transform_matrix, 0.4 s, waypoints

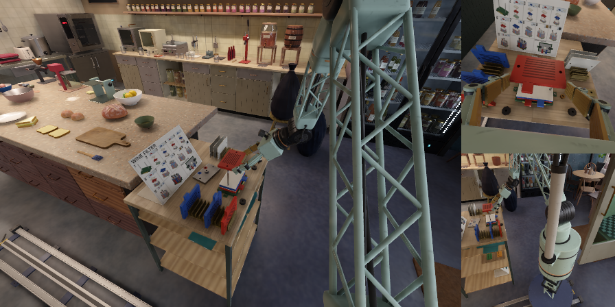R 795 -86 1034, 45 54 -71, 77 -64 1, 150. Base. Head -16 37. Camera 64 186 1666, 77 -23 -60, -28 -96 0
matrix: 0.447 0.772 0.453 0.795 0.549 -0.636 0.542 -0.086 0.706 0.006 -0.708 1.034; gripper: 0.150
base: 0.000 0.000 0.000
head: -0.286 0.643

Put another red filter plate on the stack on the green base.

matrix: 0.435 0.774 0.461 0.792 0.529 -0.634 0.565 -0.089 0.729 -0.002 -0.685 0.998; gripper: 0.145
head: -0.284 0.643
